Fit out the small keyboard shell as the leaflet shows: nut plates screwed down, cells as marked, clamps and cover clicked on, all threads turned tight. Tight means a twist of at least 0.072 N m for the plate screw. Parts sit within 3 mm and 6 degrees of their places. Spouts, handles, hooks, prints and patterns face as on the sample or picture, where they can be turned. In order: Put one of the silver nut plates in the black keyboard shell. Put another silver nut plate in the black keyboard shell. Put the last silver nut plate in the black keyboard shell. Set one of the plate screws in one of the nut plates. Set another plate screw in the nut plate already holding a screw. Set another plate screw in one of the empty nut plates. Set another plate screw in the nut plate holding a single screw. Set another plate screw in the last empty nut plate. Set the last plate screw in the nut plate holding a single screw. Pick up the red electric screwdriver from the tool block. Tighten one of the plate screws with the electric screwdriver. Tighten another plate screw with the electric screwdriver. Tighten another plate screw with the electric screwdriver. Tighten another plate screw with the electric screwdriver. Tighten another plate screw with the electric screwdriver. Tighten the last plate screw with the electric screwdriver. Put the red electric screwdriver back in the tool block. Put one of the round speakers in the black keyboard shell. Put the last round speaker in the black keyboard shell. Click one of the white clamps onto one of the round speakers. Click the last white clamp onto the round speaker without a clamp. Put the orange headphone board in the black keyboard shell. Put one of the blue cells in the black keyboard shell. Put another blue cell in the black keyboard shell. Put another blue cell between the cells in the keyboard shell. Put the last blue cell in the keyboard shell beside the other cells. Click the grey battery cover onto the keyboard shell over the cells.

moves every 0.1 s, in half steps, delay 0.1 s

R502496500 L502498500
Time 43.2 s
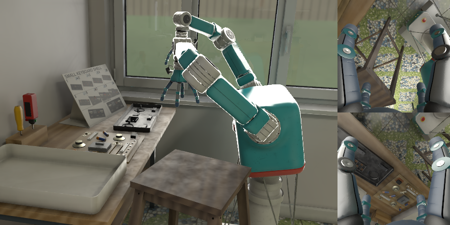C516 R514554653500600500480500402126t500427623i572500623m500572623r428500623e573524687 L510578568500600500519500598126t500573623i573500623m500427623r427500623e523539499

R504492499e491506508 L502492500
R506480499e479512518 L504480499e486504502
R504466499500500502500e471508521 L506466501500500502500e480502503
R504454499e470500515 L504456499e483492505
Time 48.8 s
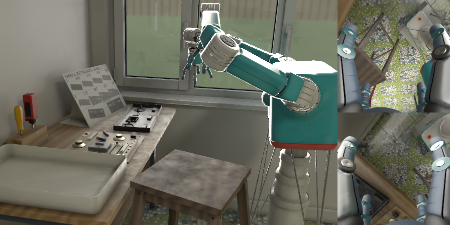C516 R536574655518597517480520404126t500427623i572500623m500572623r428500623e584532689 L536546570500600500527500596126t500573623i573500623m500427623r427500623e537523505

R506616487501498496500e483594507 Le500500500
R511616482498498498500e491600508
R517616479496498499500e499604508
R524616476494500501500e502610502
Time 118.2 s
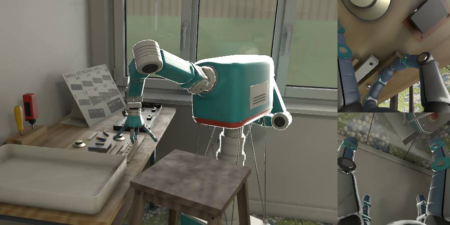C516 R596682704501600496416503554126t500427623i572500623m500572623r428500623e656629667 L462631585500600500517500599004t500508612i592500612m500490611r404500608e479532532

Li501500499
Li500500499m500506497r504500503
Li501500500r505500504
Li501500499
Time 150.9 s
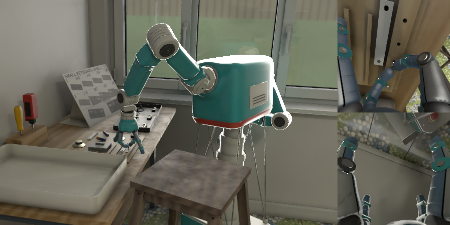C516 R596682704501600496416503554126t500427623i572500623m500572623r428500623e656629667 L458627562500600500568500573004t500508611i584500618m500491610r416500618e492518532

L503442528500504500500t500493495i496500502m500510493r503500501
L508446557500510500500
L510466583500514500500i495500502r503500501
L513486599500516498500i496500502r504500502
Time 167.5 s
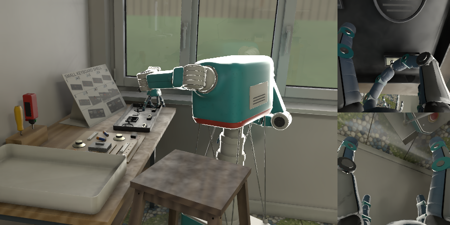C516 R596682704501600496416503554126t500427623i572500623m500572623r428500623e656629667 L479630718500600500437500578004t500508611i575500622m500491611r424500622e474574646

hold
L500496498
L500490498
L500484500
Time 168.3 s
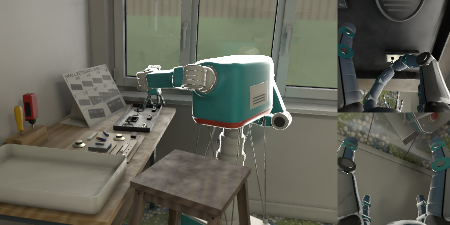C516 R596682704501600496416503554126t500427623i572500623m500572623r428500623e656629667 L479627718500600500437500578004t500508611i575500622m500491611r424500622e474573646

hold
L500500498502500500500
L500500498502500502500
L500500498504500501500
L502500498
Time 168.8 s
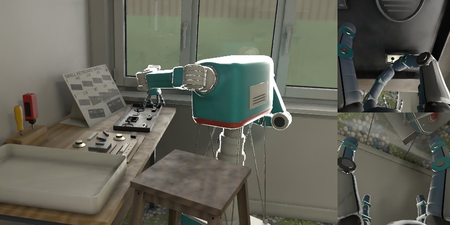C516 R596682704501600496416503554126t500427623i572500623m500572623r428500623e656629667 L479627718500600501437499578004t500508611i575500622m500491611r424500622e473573646

L502500498504500499500
L502500498504500501500
L500502498
L500502500502500502500
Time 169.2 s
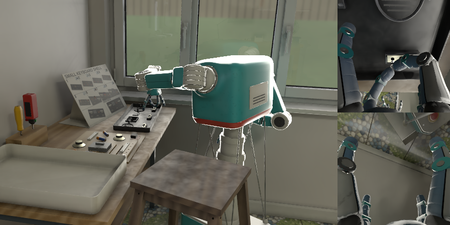C516 R596682704501600496416503554126t500427623i572500623m500572623r428500623e656629667 L479628717499600504437496578004t500508611i575500622m500491611r424500622e471574644

L502502500
L502504498502500500500
L500508498
L500508500
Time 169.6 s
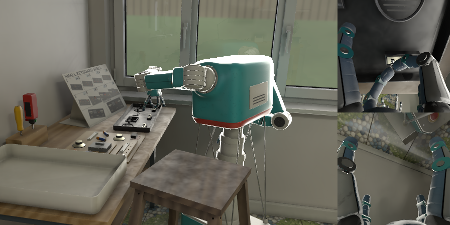C516 R596682704501600496416503554126t500427623i572500623m500572623r428500623e656629667 L479629717499600505437495578004t500508611i575500622m500491611r424500622e471575643

hold
L502500500
hold
hold
Lt500494496m500508495r501500500
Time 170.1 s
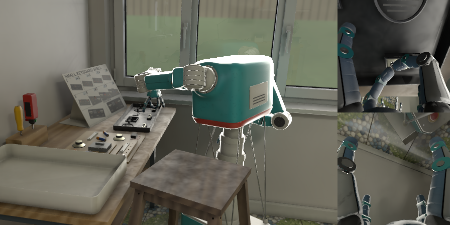C516 R596682704501600496416503554126t500427623i572500623m500572623r428500623e656629667 L479631717499600506437495578004t500508611i575500622m500491611r424500622e471576643

Lt500498498m500503498
Lt500501500m500499500r499500500
Lt500503500m500498500r499500500
Lt500504500m500496500
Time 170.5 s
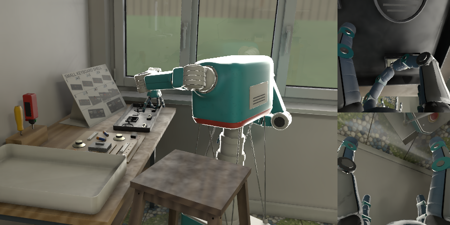C516 R596682704501600496416503554126t500427623i572500623m500572623r428500623e656629667 L479631717499600506437495578004t500508611i575500622m500491611r424500622e471576643

Lt500506500i507500497m500494500r494500497
Li512500494r489500494
Li512500493r489500493
Li511500493r491500494
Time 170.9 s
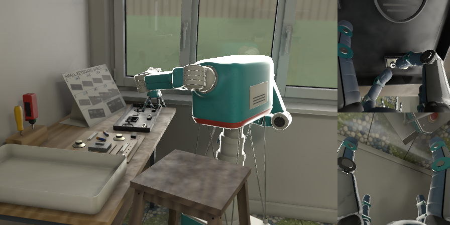C516 R596682704501600496416503554126t500427623i572500623m500572623r428500623e656629667 L479631717499600506437495578016t500515611i583500618m500486611r416500618e471576643

Li510500493r493500495
L500496500i508500494r492500494
hold
hold
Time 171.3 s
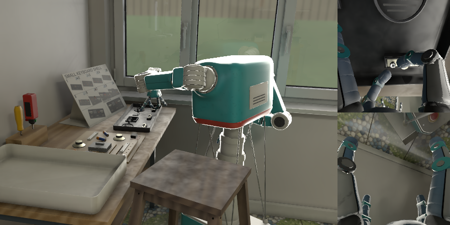C516 R596682704501600496416503554126t500427623i572500623m500572623r428500623e656629667 L479631717499600506437495578017t500515611i595500610m500485611r407500611e471576643

Lr497500497
hold
L502494498
L502480498498500500500r497500497
L499464496496500499500r498500498
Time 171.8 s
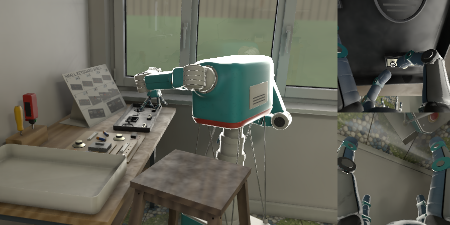C516 R596682704501600496416503554126t500427623i572500623m500572623r428500623e656629667 L479629717499600505437496578017t500515611i596500609m500485611r406500610e471575643

L496456476494504499500
L493458450492508499500
L489472423494510499500
L487490403498512498500
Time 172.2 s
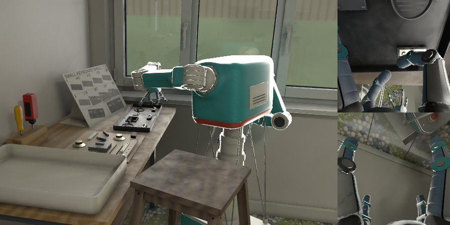C516 R596682704501600496416503554126t500427623i572500623m500572623r428500623e656629667 L478621708500600501441499581017t500515611i596500609m500485611r407500611e465572637

L486500393500514500500r498500498
L486500393500516500500
L488498395498516498500
L488498393498516498500r498500498e467508400
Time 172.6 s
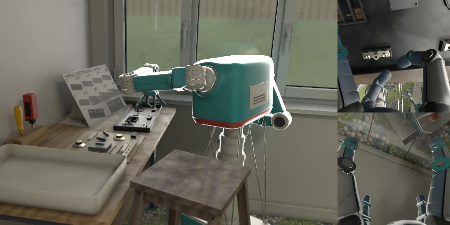C516 R596682704501600496416503554126t500427623i572500623m500572623r428500623e656629667 L475622687500600501450499586017t500515611i596500609m500485611r407500612e455573621

L486500393500516500500
L486500395500514500500
L486500395500514498500r498500498
L486498395500516498500
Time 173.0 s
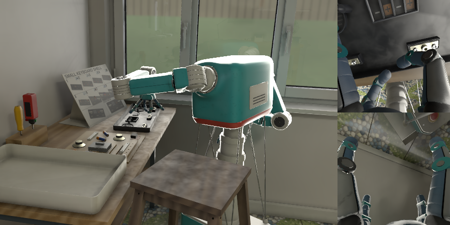C516 R596682704501600496416503554126t500427623i572500623m500572623r428500623e656629667 L472622664500600501460499591017t500515611i596500609m500485611r408500612e449574599

L486498393498516500500r498500498
L486500395498514500500
L486500395500514500500
L486498393500516500500
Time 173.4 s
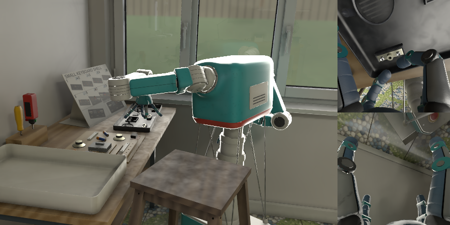C516 R596682704501600496416503554126t500427623i572500623m500572623r428500623e656629667 L468622638500600500472500596017t500515611i596500609m500485611r410500614e450567568

L486500393500516500500r496500497
L486500395500514500500
L486500395500514500500
L486498393500514500500r497500497
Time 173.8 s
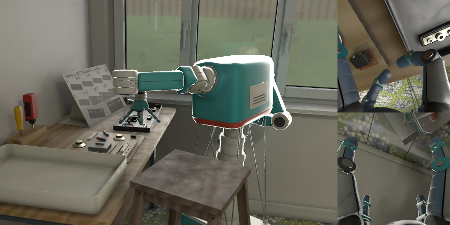C516 R596682704501600496416503554126t500427623i572500623m500572623r428500623e656629667 L466623618500600500482500598017t500515611i596500609m500485611r407500612e458557550

L484498393500514500500r497500497
L484500393500514500500r497500497
L484500393500516500500
L484498393500516500500e576414483
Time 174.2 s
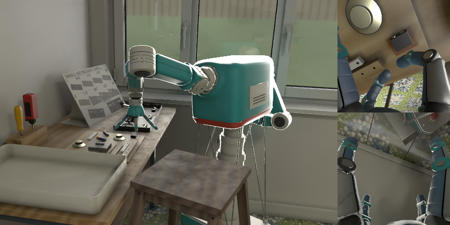C516 R596682704501600496416503554126t500427623i572500623m500572623r428500623e656629667 L463623595500600500493500600017t500515611i596500609m500485611r407500611e474536535

L484498393500514500500
L486500393500514500500
L486500393498516502500
L486500393498518502500
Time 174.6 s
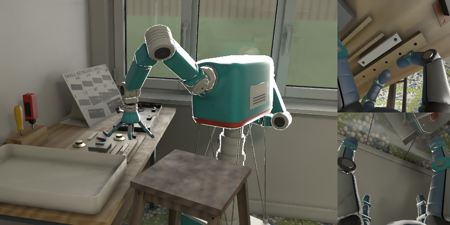C516 R596682704501600496416503554126t500427623i572500623m500572623r428500623e656629667 L459623569500600500505500600017t500515611i596500609m500485611r407500611e492517533

L486500397498516500500
L488500405500514500500
L489498427500512500500
L493498450500508500500
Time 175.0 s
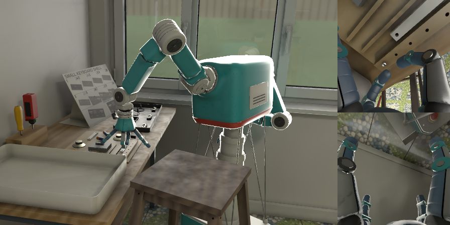C516 R596682704501600496416503554126t500427623i572500623m500572623r428500623e656629667 L456624550500600501514499599017t500515611i596500609m500485611r407500611e497514532

L498498474
L499498492498502500500
hold
hold
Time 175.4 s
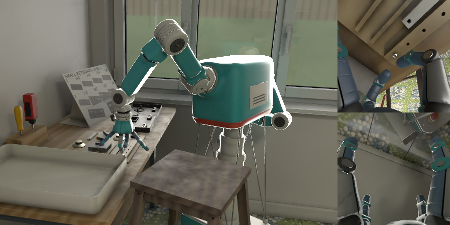C516 R596682704501600496416503554126t500427623i572500623m500572623r428500623e656629667 L456624546500600500517500599017t500515611i596500609m500485611r407500611e499514531

hold
hold
hold
L500500502
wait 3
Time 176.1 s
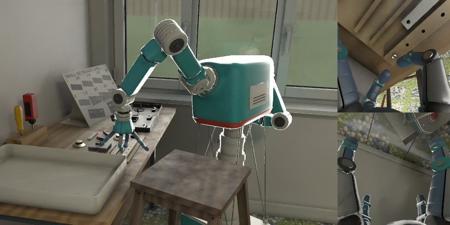C516 R596682704501600496416503554126t500427623i572500623m500572623r428500623e656629667 L456624546500600500517500599017t500515611i596500609m500485611r407500611e498514531

L500510500
L500524502
L500528502
L500524500
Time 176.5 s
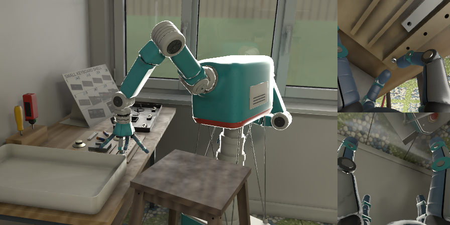C516 R596682704501600496416503554126t500427623i572500623m500572623r428500623e656629667 L456627546500600500517500599017t500515611i596500609m500485611r407500611e496516531

L500518500
L500514500
L500506500
hold
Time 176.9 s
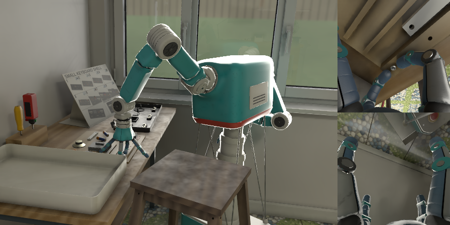C516 R596682704501600496416503554126t500427623i572500623m500572623r428500623e656629667 L456631546500600500517500599017t500515611i596500609m500485611r407500611e493518531

hold
Lt500496501m500504501
hold
Lt500496500m500504500
Lt500496500m500505500
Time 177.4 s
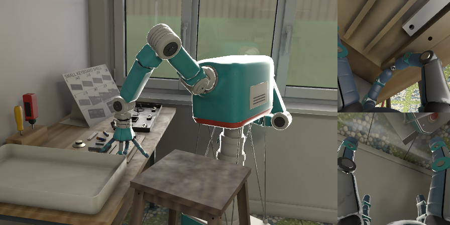C516 R596682704501600496416503554126t500427623i572500623m500572623r428500623e656629667 L456631547500600500517500599010t500511611i596500609m500488611r407500611e493518532

Lt500496500
Lt500496501m500500501
Lt500499499m500503498r497500498
Lt500498497i498500502m500505496r499500499
Li497500503r501500501
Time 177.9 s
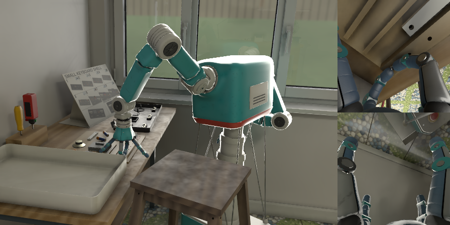C516 R596682704501600496416503554126t500427623i572500623m500572623r428500623e656629667 L456631547500600500517500599005t500508611i596500609m500490611r406500610e493518532

Lt500497498i496500503m500506497r503500502
Lt500497499r504500503
Li497500502
Li496500503r504500503
L500496500
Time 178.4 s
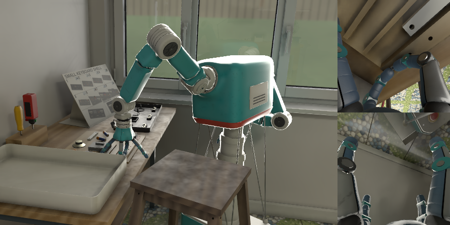C516 R596682704501600496416503554126t500427623i572500623m500572623r428500623e656629667 L456631546500600500517500599005t500508610i591500613m500491610r409500613e493518532

L500490500i496500503r504500502e509500494
L500482500
L500478500
L500468500t500495497i498500501m500507496r502500501
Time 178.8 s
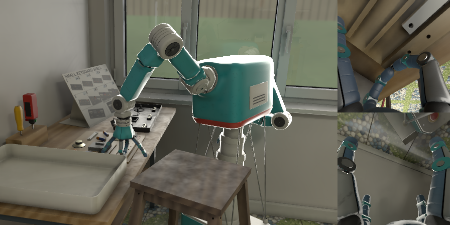C516 R596682704501600496416503554126t500427623i572500623m500572623r428500623e656629667 L456629546500600500517500599004t500508611i587500616m500491611r414500616e494518531

L500454500
L503444518500498500500t500494495i497500502m500509494r502500502
L507446554502492498500t500493495i495500503m500510493r502500502
L511460585502488498500t500493494i495500503r504500502
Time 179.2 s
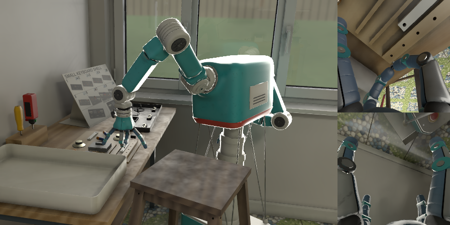C516 R596682704501600496416503554126t500427623i572500623m500572623r428500623e656629667 L456618552500600500514500599004t500508611i583500618m500491611r416500617e501512532

L513482601500486500500i496500502m500511492r506500503
L515494609500484500500i496500502r506500503
L515498611500482500500
L515498611500482500500i496500502r504500502
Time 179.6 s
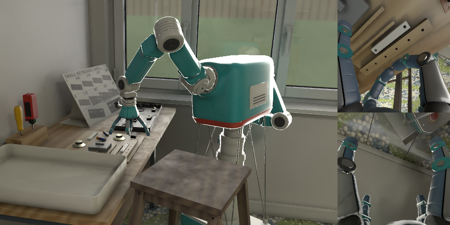C516 R596682704501600496416503554126t500427623i572500623m500572623r428500623e656629667 L459616572500600500505500600004t500508611i579500620m500491611r421500620e497512534

L517498611502484500500
L515498611502484500500
L515498611502482498500
L515498611500482498500
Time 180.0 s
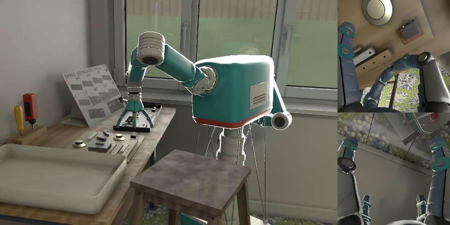C516 R596682704501600496416503554126t500427623i572500623m500572623r428500623e656629667 L462616596500600500493500600004t500508611i576500622m500491611r424500621e482525535

L515498609500484500500e401646552
L517498611500484500500e409632583
L517498613500484500500
L517500611500484500500
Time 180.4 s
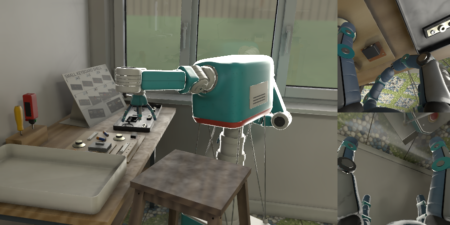C516 R596682704501600496416503554126t500427623i572500623m500572623r428500623e656628667 L466616623500600500479500598004t500508611i576500622m500491611r424500622e457560551

L517500611500484500500
L517498611500484500500
L519498610500484500500
L519498608500484500500
